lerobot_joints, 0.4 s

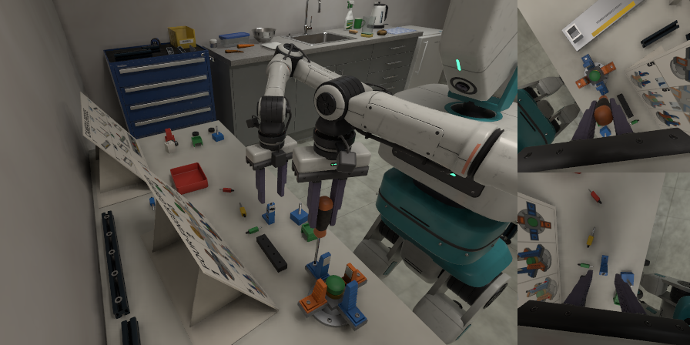R joints 130 60 -125 120 -73 82 145, 384 -275 112, 1 0 -100, -100 3 -1, 52. L joints 117 3 -92 82 -64 93 -33, 403 -50 212, 0 1 -100, 93 -37 0, 30. Torso joints 281. Base. Camera 726 263 636, -40 -71 -57, -86 50 -2
{"right_j1.pos": 130.1, "right_j2.pos": 59.7, "right_j3.pos": -124.6, "right_j4.pos": 119.6, "right_j5.pos": -73.0, "right_j6.pos": 81.8, "right_j7.pos": 144.7, "right_grip.pos": 41, "left_j1.pos": 117.0, "left_j2.pos": 3.2, "left_j3.pos": -92.2, "left_j4.pos": 81.9, "left_j5.pos": -63.5, "left_j6.pos": 93.5, "left_j7.pos": -32.7, "left_grip.pos": 23, "t1.pos": 280.7, "forward.pos": 0.0, "left.pos": 0.0, "turn_left.pos": 0.0}

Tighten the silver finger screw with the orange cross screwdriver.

{"right_j1.pos": 130.0, "right_j2.pos": 59.6, "right_j3.pos": -124.6, "right_j4.pos": 119.5, "right_j5.pos": -73.0, "right_j6.pos": 81.8, "right_j7.pos": 144.6, "right_grip.pos": 41, "left_j1.pos": 111.8, "left_j2.pos": 3.2, "left_j3.pos": -86.9, "left_j4.pos": 81.8, "left_j5.pos": -69.0, "left_j6.pos": 97.0, "left_j7.pos": -85.9, "left_grip.pos": 0, "t1.pos": 280.9, "forward.pos": 0.0, "left.pos": 0.0, "turn_left.pos": 0.0}
